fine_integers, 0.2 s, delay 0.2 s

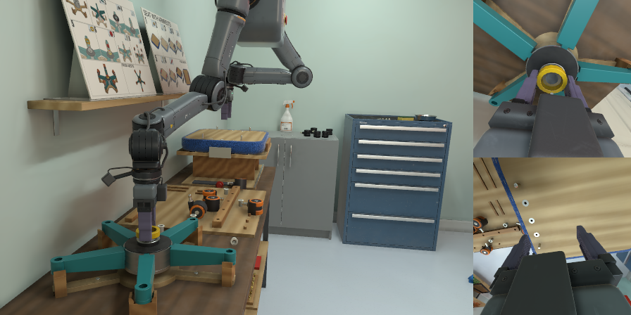R 170 -330 312, 0 0 -100, 0 -100 0, 94. L 190 625 114, 0 0 -100, -22 98 0, 56. Base. Camera -146 1479 474, 14 -97 -19, -99 -15 3
17024,-32992,31185,-31413,-2,6,9400,19036,62535,11363,-3455,31206,7,5575,0,0,0

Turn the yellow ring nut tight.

17013,-32971,31181,-31411,-2,7,9400,18995,62661,11363,-2127,31278,95,4886,-1,2,1
